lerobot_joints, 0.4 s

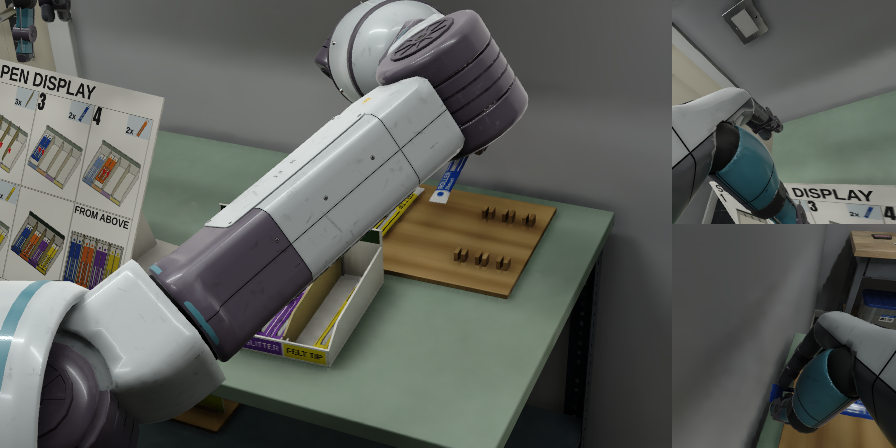R joints -21 134 42 83 70 -83 155, 896 -560 88, 48 -17 -86, -34 -94 -1, 7, tips 21 38 153, 24 75 155, 9 55 80. L joints 142 28 -73 96 72 -98 64, 783 6 322, 0 0 -100, -100 0 0, 119, tips 22 14 152, 30 -130 154, 6 -130 154. Torso joints 272. Base. Camera -589 -543 852, 85 10 -52, 9 -99 -5
{"right_j1.pos": -21.5, "right_j2.pos": 133.8, "right_j3.pos": 41.6, "right_j4.pos": 82.7, "right_j5.pos": 70.0, "right_j6.pos": -82.6, "right_j7.pos": 154.5, "right_grip.pos": 6, "right_thumb_x.pos": 21.2, "right_thumb_y.pos": 37.8, "right_thumb_z.pos": 153.1, "right_index_x.pos": 23.8, "right_index_y.pos": 75.0, "right_index_z.pos": 154.5, "right_middle_x.pos": 9.0, "right_middle_y.pos": 54.7, "right_middle_z.pos": 79.6, "left_j1.pos": 142.3, "left_j2.pos": 28.1, "left_j3.pos": -73.1, "left_j4.pos": 96.1, "left_j5.pos": 72.0, "left_j6.pos": -98.1, "left_j7.pos": 64.0, "left_grip.pos": 100, "left_thumb_x.pos": 21.5, "left_thumb_y.pos": 13.6, "left_thumb_z.pos": 151.9, "left_index_x.pos": 29.9, "left_index_y.pos": -129.6, "left_index_z.pos": 153.6, "left_middle_x.pos": 5.8, "left_middle_y.pos": -130.2, "left_middle_z.pos": 154.5, "t1.pos": 271.9, "forward.pos": 0.0, "left.pos": 0.0, "turn_left.pos": 0.0}

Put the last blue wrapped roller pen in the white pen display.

{"right_j1.pos": -10.6, "right_j2.pos": 126.5, "right_j3.pos": 41.2, "right_j4.pos": 95.2, "right_j5.pos": 65.8, "right_j6.pos": -79.7, "right_j7.pos": 144.6, "right_grip.pos": 0, "right_thumb_x.pos": 23.1, "right_thumb_y.pos": 51.9, "right_thumb_z.pos": 149.3, "right_index_x.pos": 25.8, "right_index_y.pos": 62.1, "right_index_z.pos": 150.6, "right_middle_x.pos": 9.0, "right_middle_y.pos": 54.9, "right_middle_z.pos": 79.2, "left_j1.pos": 142.4, "left_j2.pos": 28.0, "left_j3.pos": -73.1, "left_j4.pos": 96.2, "left_j5.pos": 72.0, "left_j6.pos": -98.2, "left_j7.pos": 64.1, "left_grip.pos": 100, "left_thumb_x.pos": 21.5, "left_thumb_y.pos": 13.6, "left_thumb_z.pos": 151.9, "left_index_x.pos": 29.9, "left_index_y.pos": -129.6, "left_index_z.pos": 153.6, "left_middle_x.pos": 5.8, "left_middle_y.pos": -130.2, "left_middle_z.pos": 154.5, "t1.pos": 271.8, "forward.pos": 0.0, "left.pos": -0.1, "turn_left.pos": 0.0}
